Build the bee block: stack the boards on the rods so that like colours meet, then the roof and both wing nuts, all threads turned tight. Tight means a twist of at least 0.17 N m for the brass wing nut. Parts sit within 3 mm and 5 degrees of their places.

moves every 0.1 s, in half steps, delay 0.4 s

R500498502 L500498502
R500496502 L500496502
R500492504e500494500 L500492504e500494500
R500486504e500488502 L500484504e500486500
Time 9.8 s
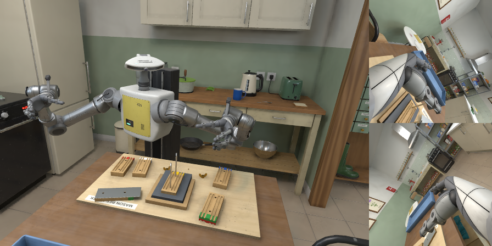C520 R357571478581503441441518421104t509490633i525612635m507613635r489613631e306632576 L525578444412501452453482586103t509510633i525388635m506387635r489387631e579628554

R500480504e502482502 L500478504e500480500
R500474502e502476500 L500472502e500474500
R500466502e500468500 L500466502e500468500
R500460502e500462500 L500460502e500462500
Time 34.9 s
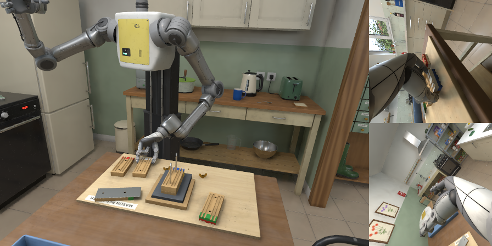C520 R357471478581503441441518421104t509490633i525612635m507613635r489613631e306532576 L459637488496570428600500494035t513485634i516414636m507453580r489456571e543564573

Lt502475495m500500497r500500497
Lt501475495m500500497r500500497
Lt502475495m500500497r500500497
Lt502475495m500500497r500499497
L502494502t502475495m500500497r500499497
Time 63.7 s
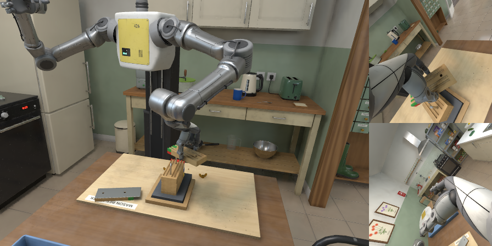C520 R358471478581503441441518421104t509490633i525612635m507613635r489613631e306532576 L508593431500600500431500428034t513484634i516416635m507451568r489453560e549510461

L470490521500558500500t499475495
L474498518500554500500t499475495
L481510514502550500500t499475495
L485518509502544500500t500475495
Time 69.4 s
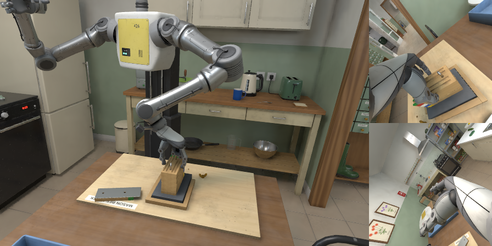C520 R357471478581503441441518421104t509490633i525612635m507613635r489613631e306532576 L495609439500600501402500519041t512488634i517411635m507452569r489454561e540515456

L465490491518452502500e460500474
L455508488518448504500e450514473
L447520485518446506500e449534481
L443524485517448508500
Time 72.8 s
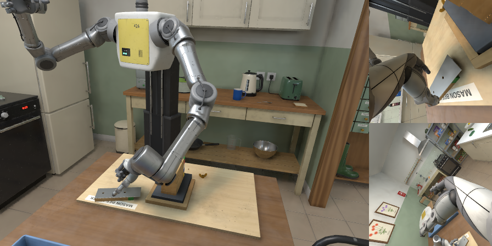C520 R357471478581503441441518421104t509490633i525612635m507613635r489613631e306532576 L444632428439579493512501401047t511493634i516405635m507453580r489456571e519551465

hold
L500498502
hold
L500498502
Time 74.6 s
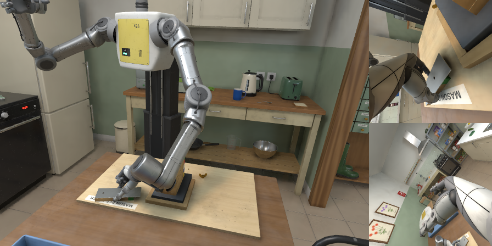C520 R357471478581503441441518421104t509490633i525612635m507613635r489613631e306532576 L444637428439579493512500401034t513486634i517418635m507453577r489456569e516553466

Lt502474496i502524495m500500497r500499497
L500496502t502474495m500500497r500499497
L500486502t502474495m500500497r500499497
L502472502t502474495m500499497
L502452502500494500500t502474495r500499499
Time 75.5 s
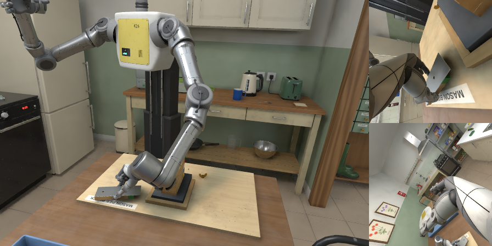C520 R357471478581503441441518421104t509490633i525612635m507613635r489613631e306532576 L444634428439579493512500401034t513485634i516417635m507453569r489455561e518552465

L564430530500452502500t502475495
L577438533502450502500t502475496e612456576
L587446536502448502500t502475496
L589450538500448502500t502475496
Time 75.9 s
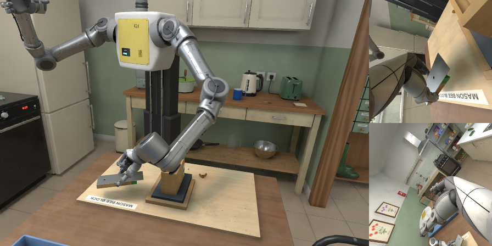C520 R357471478581503441441518421104t509490633i525612635m507613635r489613631e306532576 L448617429442579480531499405034t513485634i516417635m507452568r489454560e541542471

L589450538500448502500t502474496
L589452536500448502500t502474496
L587456534498448502500t502474495
L576470529498450500500t502474495
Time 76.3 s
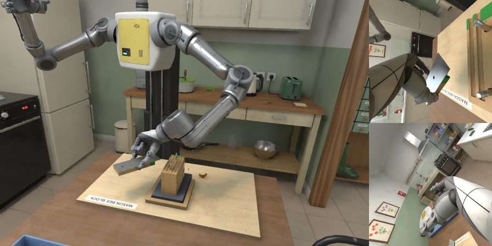C520 R358470478581503441441518421104t509490633i525612635m507613635r489613631e306532576 L464605434452580463561500421034t513485634i516417635m507452568r489454560e560534484

L564488524500456500500t502474495
L547506516500466500500t502474495
L529516511498474500500t502475495
L513518507498486500500t502475495
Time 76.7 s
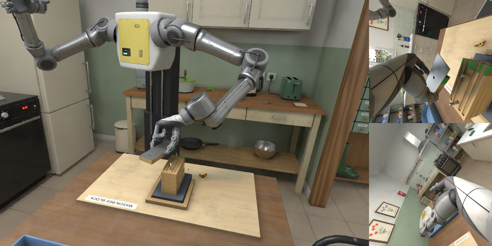C520 R358471478581503441441518421104t509490633i525612635m507613635r489613631e306532576 L486594442472579446589500455034t513485634i516417635m507452568r489454560e580514507

L503516506500494500500t502475495
L500508504t502475495
Lt502475496
Lt502475496
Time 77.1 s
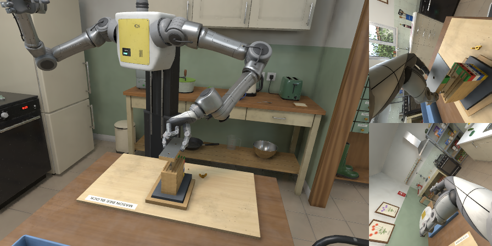C520 R357471478581503441441518421104t509490633i525612635m507613635r489613631e306532576 L495595444486579441597500477034t513485634i516417635m507452568r489454560e583513515

Lt502475496
Lt502474495
Lt502474495
Lt502474495
Lt502474496
Lt502474496
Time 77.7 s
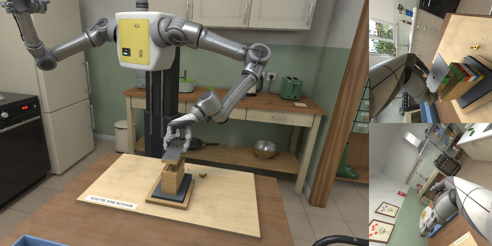C520 R358471478581503441441518421104t509490633i525612635m507613635r489613631e306532576 L495597445486579441598500478034t513485634i516417635m507452568r489454560e583514515

Lt502474496
Lt502474495
L500500502498500500500t502474495
Lt502474495
L502504504498500502500t502475495
L502508504496500502500t502475495
L500512504t502475495
L500512502t502475495
L500510502t502475495
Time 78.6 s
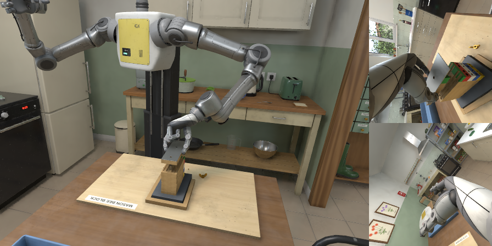C520 R357471478581503441441518421104t509490633i525612635m507613635r489613631e306532576 L495598445486579440598501478034t513485634i516417635m507452568r489454560e582516517

L500506502t502475496
Lt502475496
L500498504t502475496
Lt502474495
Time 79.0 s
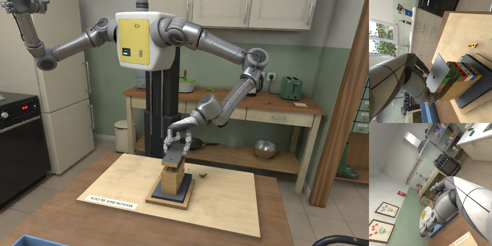C520 R358471478581503441441518421104t509490633i525612635m507613635r489613631e306532576 L496601444486578439598501478034t513485634i516417635m507452568r489454560e582519518

Lt503474495
Lt503474495
L500504502t503474496
L500514502t502475496
L500520502t502475496
L500522504t503474495
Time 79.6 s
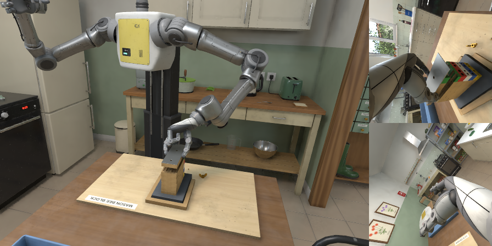C520 R358471478581503441441518421104t509490633i525612635m507613635r489613631e306532576 L496602445486578439598501478034t513485634i516417635m507452568r489454560e582520519

L500516504t503474495
L500508504t503474495
L500502502t503475496
Lt503475496
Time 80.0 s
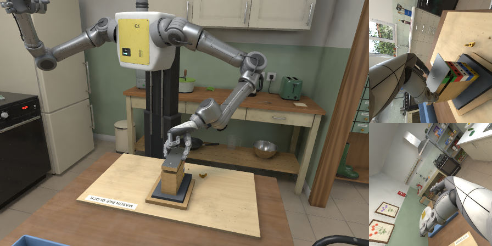C520 R358471478581503441441518421104t509490633i525612635m507613635r489613631e306532576 L496606444486578439598501478034t513485634i516417635m507452568r489454560e580525520

Lt503475496
Lt503475496
Lt503474495
Lt503474495
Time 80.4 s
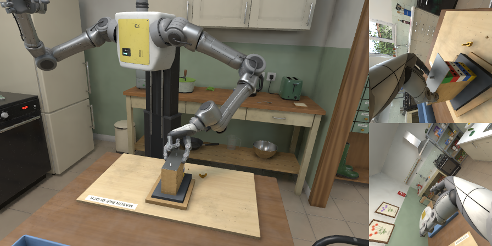C520 R358471478581503441441518421104t509490633i525612635m507613635r489613631e306532576 L496608444486578439598501478034t513485634i516417635m507452568r489454560e580526520

Lt501487499i501513498
Lt500501500i500501500
Li500499500
hold
Lt500500499i500499500
Lt500501500i500499500
Li500499500
hold
Lm500500501r500500501
Lt500498500i500499500m500501506r500502505
Lt500497500r500501506
L499492506500498500500i500504500m500501511r500502510
L501484510500498502500t500496500
L498476518499494508500t500501500i501501500
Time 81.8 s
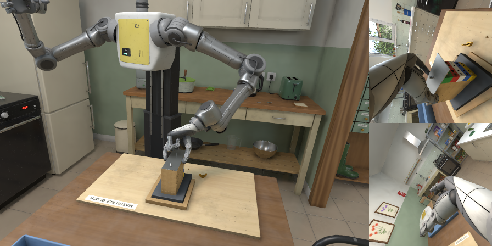C520 R358471478581503441441518421104t509490633i525612635m507613635r489613631e306532576 L496608444486578439598501478039t512488634i516414636m507452568r489454560e580526520

L495470532501486516500t500492500i501508499m500499500r500501500
L490466549502478522500t500488499i501512498m500500497r500500497
L482464567508470527500t501487499i501513498m500500496
L473470578514466525500t499503500i499496501m500500501r500500501
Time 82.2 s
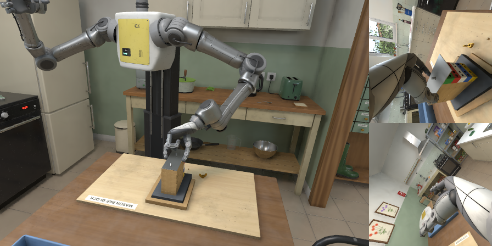C520 R357471478581503441441518421104t509490633i525612635m507613635r489613631e306532576 L496606446486578439598502480035t513486634i516416636m507453580r489456571e580525521

L467478583521462518500t499504501
L461490577528462506500
L464504563535464495500r500500501
L478526542535470485500
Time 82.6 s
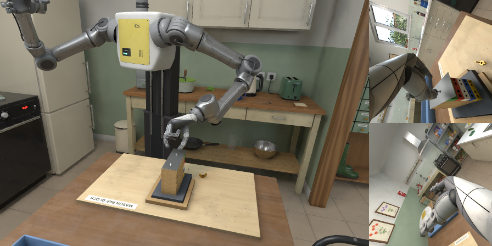C520 R358470478581503441441518421104t509490633i525612635m507613635r489613631e306532576 L492598459484579441598521502019t514476633i517427634m507453577r489456569e581528542

L490548525532476481500
L497566516524482482500
L499580510515488487500e473554465
L500578504509494493500
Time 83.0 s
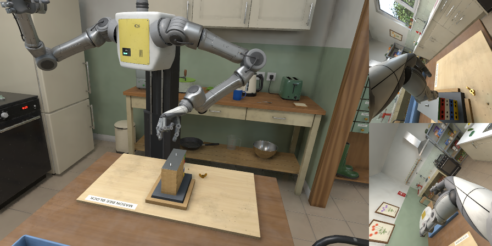C520 R357471478581503441441518421104t509490633i525612635m507613635r489613631e306532576 L485600474500591459593515533028t513480634i516418636m507453580r489457571e583519524

L500568502
L500550502
L498532502
L500516500
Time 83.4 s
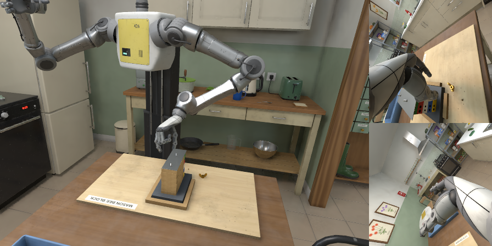C520 R358470478581503441441518421104t509490633i525612635m507613635r489613631e306532576 L485617476513595472590501543028t513480634i516418636m507453580r489457571e578529516

L500504502500500500500
L500498502
hold
hold
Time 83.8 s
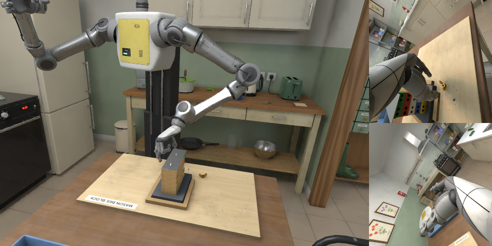C520 R357471478581503441441518421104t509490633i525612635m507613635r489613631e306532576 L485625476513595472590500543028t513480634i516418636m507453580r489457571e575535519

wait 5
L502500502
hold
hold
hold
L500506502
L500514502
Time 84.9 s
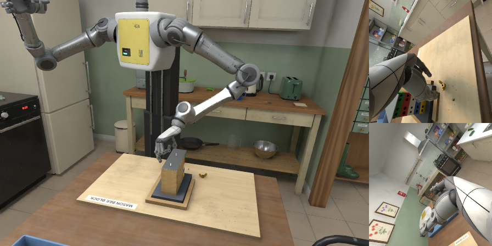C520 R357471478581503441441518421104t509490633i525612635m507613635r489613631e306532576 L485625476513595472590500543028t513480634i516418636m507453580r489457571e575535519

L500526500
L502534500
L502534502
L502528502
L500518502
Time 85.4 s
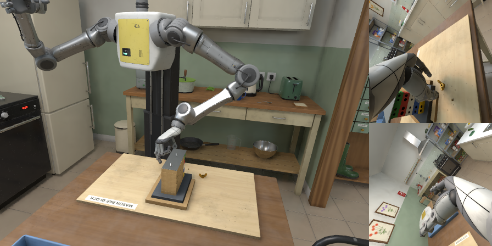C520 R357471478581503441441518421104t509490633i525612635m507613635r489613631e306532576 L485627476514595472590500543028t513480634i516418636m507453580r489457571e575536519

L500510502
hold
L500500502
hold
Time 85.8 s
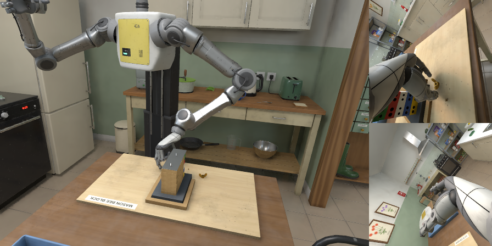C520 R357471478581503441441518421104t509490633i525612635m507613635r489613631e306532576 L485635476513595472590500543028t513480634i516418636m507453580r489457571e572542523

hold
Lt500497500i500503500
Lt501494500i500506500
Lt501494500i500506500
Lt501494500i500506500
Lt500499500i500502500
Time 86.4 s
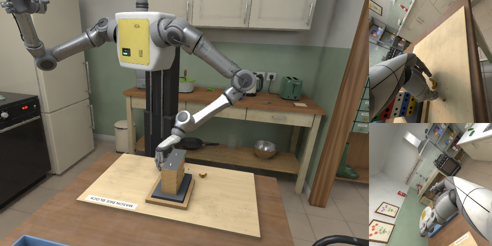C520 R357471478581503441441518421104t509490633i525612635m507613635r489613631e306532576 L485636476514595472590500543028t514480634i516419636m507453580r489457571e572542523

Lt501494498i501507498m500500499r500500499
Lt501489497i502513497m500500496r500500497
Lt501485496i502515496
Lt501486497m500500497r500500497
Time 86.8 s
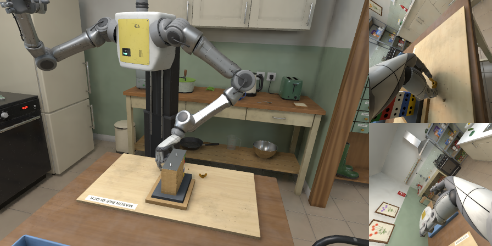C520 R357471478581503441441518421104t509490633i525612635m507613635r489613631e306532576 L485636476513595472590500543019t514474635i516424636m507453580r489457571e572542523

Lt501486497m500500497r500500497
Lt501486497m500500497r500500497
Lt501486497m500500497r500500497
Lt501486497m500500497r500499497
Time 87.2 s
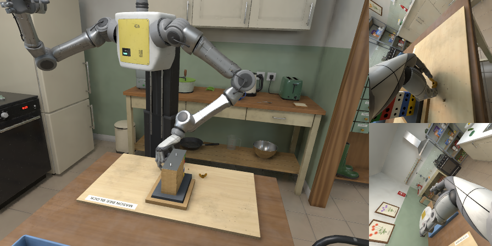C520 R357471478581503441441518421104t509490633i525612635m507613635r489613631e306532576 L485636476514595472590500543017t515473634i517426635m507453576r489457568e572542523

Lt501486497m500500497r500499497
L502488502t501486497m500500497r500499497
L502476502t501486497m500500497r500499498
L500458502t501486497m500499498r500499498
L500440502t501486497m500499498r500499499e517460469
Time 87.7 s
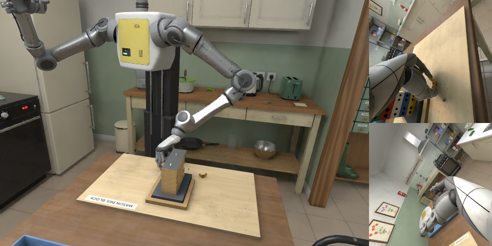C520 R357471478581503441441518421104t509490633i525612635m507613635r489613631e306532576 L485636476514595472590500543017t515473634i517426635m507453572r489456564e572542523

L500424502500494500500t501486497r500498499e519452468
L500416500500488500500t501486497
L500416500500480500500t501486497
L500424496500470500500t501486497
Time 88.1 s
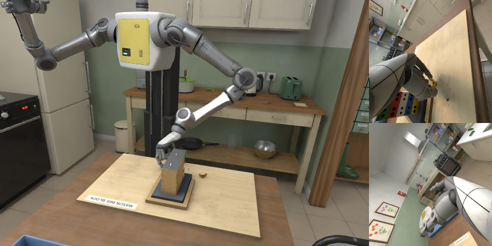C520 R357471478581503441441518421104t509490633i525612635m507613635r489613631e306532576 L485631476513595472590500543017t515473634i517426635m507452569r489455561e574539521

L503438488500460498500t501486497
L508450479498452498500t501486497
L513462469498446500500t501486497e477548508
L516470459498444500500t501486497
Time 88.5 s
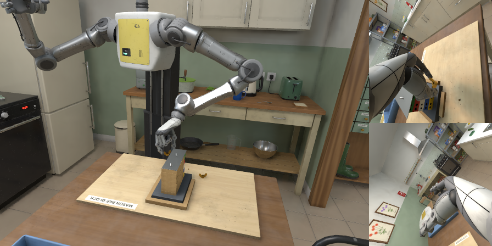C520 R357471478581503441441518421104t509490633i525612635m507613635r489613631e306532576 L486613476516595474586500551018t515473634i517426635m507452568r489453560e578529517

L518474451500444498500
L521476448500444498500
L521478448498442498500
L521480448498442498500e446562475
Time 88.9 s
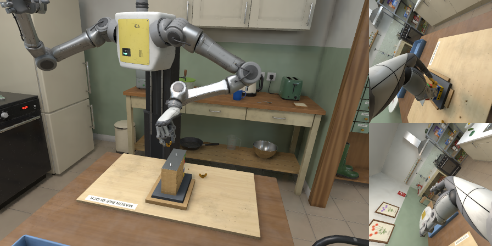C520 R357471478581503441441518421104t509490633i525612635m507613635r489613631e306532576 L488601470524595482559500581018t515473634i517426635m507452568r489453560e574537519

L520484452498446498500
L518490457498450498500
L513498467498458498500
L510502477500468498500
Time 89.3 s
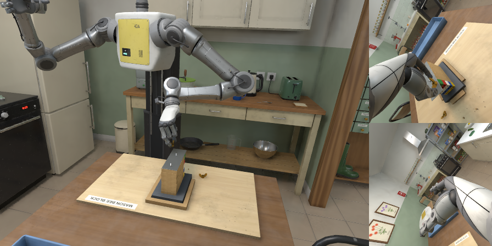C520 R357471478581503441441518421104t509490633i525612635m507613635r489613631e306532576 L492597460529595493526499597018t515473634i517426635m507452568r489453560e568547518

L505504486500480498500
L503506494498490498500
L502504500
hold
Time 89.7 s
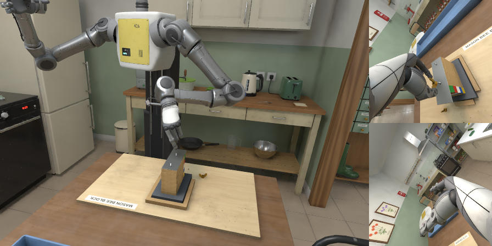C520 R357471478581503441441518421104t509490633i525612635m507613635r489613631e306532576 L496595452530595504489500599018t515473634i517426635m507452568r489453560e557557513

L502500502500500500500
hold
L500498502
hold
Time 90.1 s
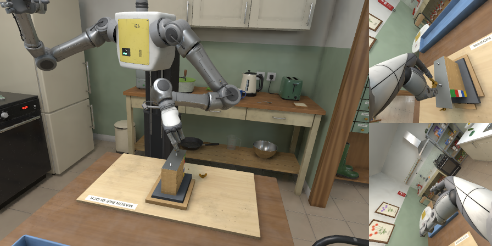C520 R357471478581503441441518421104t509490633i525612635m507613635r489613631e306532576 L497596450531595506480500598018t515473634i517426635m507452568r489453560e553560512

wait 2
L502500502
L500502502
L500504502500500502500
L500506504502500502500
L502510504
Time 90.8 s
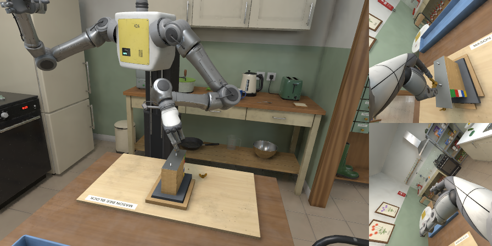C520 R357471478581503441441518421104t509490633i525612635m507613635r489613631e306532576 L497596450531595507480500598018t515473634i517426635m507452568r489453560e553560512

L502512502
L500510502
L500508502e500498496
hold
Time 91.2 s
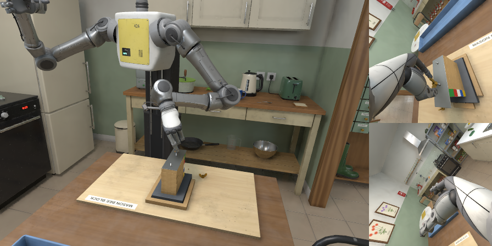C520 R357471478581503441441518421104t509490633i525612635m507613635r489613631e306532576 L497598450530595508480499598018t515473634i517426635m507452568r489453560e553561513

hold
hold
L500500502
L500504502
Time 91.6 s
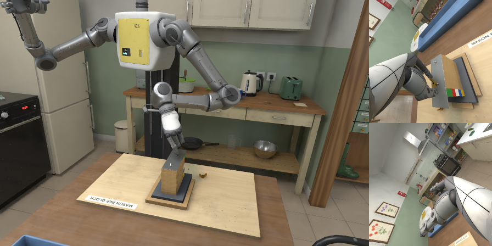C520 R357471478581503441441518421104t509490633i525612635m507613635r489613631e306532576 L497600450530595507480499598018t515473634i517426635m507452568r489453560e554560513

L500506502
L502504502
L502502502
hold
hold
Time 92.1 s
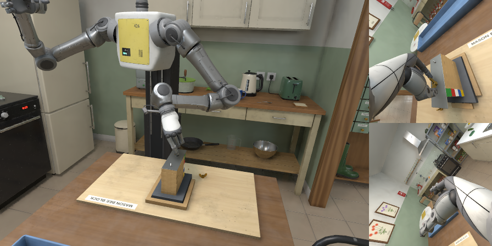C520 R357471478581503441441518421104t509490633i525612635m507613635r489613631e306532576 L496601450530595508480499598018t515473634i517426635m507452568r489453560e554561513

Lt501493499i501507499
Lt500501500i500501500
Li500499500
hold
Lt500501500i500499500
Li500499500
Lt499503500i500497500
hold
L500498502m500501503r500501502
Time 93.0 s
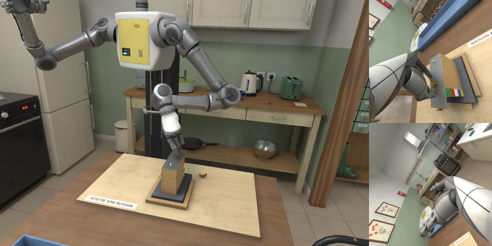C520 R357471478581503441441518421104t509490633i525612635m507613635r489613631e306532576 L497602450530595507480499598021t514476634i516424635m507452568r489453560e554561514

Li500499500m500501506r500503506
L510498505494500518500i500499500m500501506r500503507
L525496510487500551500m500500507r500502507
L534494519485500555500m500500506r500501505
L530494527491498529500m500500505
L514500525497498510500m500500503r500500502
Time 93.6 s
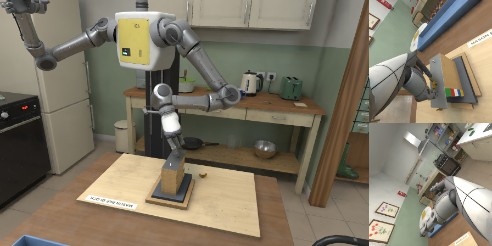C520 R357471478581503441441518421104t509490633i525612635m507613635r489613631e306532576 L496602450528596507480499598024t514478634i516421635m507453572r489455564e556560517

L498502520498500502500
L489502509
L483500492
L475500488e485516467
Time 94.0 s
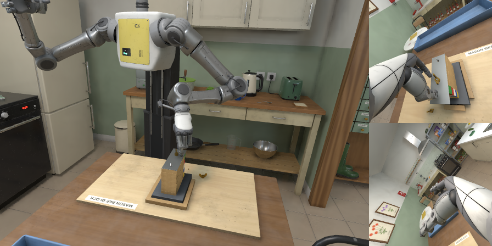C520 R358470479581503441441518421104t509490633i525612635m507613635r489613631e306532576 L501601454500600501479499598025t514478634i516421635m507453579r489457570e565552534

L466498495500502500500e481520466
L465498509
L471498528
L488498539500502500500i500501500
